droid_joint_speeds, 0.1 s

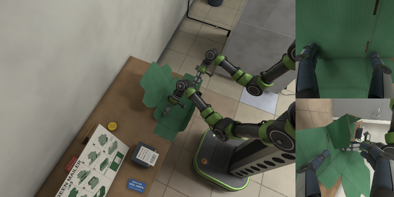R joints 15 1 100 28 -97 -101, 487 -146 881, 9 91 -40, -15 40 90, 79, tips 0 -48 146, 12 47 147, -12 48 147. L joints -26 19 78 -40 -100 -76, 570 58 817, 14 -4 -99, 16 99 -2, 126, tips 0 76 145, 12 -75 146, -12 -74 147. Torso joints 635. Base. Camera 411 656 2043, 23 -42 -88, -88 -47 -1

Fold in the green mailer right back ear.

[0.05, 0.59, -0.81, -0.01, 0.17, -0.15, 0.37, 0.000, 0.000, 0.000, 0.000, 0.000, 0.000, 0.000, 0.000, 0.000, 0.00, 0.00, 0.01, 0.00, 0.00, 0.00, 0.06, 0.000, 0.000, 0.000, 0.000, 0.000, 0.000, 0.000, 0.000, 0.000, 0.000, 0.000, 0.000, 0.00]
